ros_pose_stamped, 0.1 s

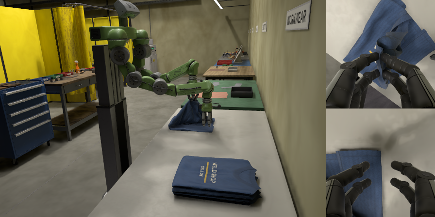R 595 -18 870, 0 1 -100, -2 -100 -1, 37, tips 19 -27 147, 18 27 147, -18 27 147, -18 -27 147. L 469 173 991, 0 0 -100, 68 -73 0, 0, tips 17 7 148, 18 -10 148, -18 -7 148, -18 10 148. Base. Camera 764 -1614 1448, -27 92 -28, 96 27 -5
right_pose: {position: {x: 0.5950, y: -0.0183, z: 0.8699}, orientation: {x: -1.000, y: 0.008, z: 0.000, w: 0.007}}
right_gripper: {position: 0.0374}
right_thumb: {thumb_x: 0.0188, thumb_y: -0.0267, thumb_z: 0.1469}
right_index: {index_x: 0.0184, index_y: 0.0267, index_z: 0.1468}
right_middle: {middle_x: -0.0184, middle_y: 0.0268, middle_z: 0.1466}
right_ring: {ring_x: -0.0184, ring_y: -0.0265, ring_z: 0.1466}
left_pose: {position: {x: 0.4687, y: 0.1728, z: 0.9905}, orientation: {x: -0.930, y: -0.367, z: 0.003, w: 0.000}}
left_gripper: {position: 0.0002}
left_thumb: {thumb_x: 0.0174, thumb_y: 0.0065, thumb_z: 0.1479}
left_index: {index_x: 0.0184, index_y: -0.0096, index_z: 0.1484}
left_middle: {middle_x: -0.0184, middle_y: -0.0069, middle_z: 0.1479}
left_ring: {ring_x: -0.0184, ring_y: 0.0096, ring_z: 0.1480}
base: {forward: 0.0000, left: 0.0000, turn_left: 0.000}

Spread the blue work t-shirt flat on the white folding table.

right_pose: {position: {x: 0.5953, y: -0.0193, z: 0.8661}, orientation: {x: -1.000, y: 0.008, z: -0.002, w: 0.029}}
right_gripper: {position: 0.0381}
right_thumb: {thumb_x: 0.0188, thumb_y: -0.0276, thumb_z: 0.1473}
right_index: {index_x: 0.0184, index_y: 0.0279, index_z: 0.1462}
right_middle: {middle_x: -0.0184, middle_y: 0.0266, middle_z: 0.1466}
right_ring: {ring_x: -0.0184, ring_y: -0.0268, ring_z: 0.1467}
left_pose: {position: {x: 0.4688, y: 0.1727, z: 0.9907}, orientation: {x: -0.930, y: -0.367, z: 0.003, w: 0.000}}
left_gripper: {position: 0.0000}
left_thumb: {thumb_x: 0.0185, thumb_y: -0.0220, thumb_z: 0.1300}
left_index: {index_x: 0.0184, index_y: 0.0313, index_z: 0.1215}
left_middle: {middle_x: -0.0184, middle_y: 0.0315, middle_z: 0.1214}
left_ring: {ring_x: -0.0184, ring_y: -0.0291, ring_z: 0.1223}
base: {forward: 0.0000, left: -0.0002, turn_left: 0.000}
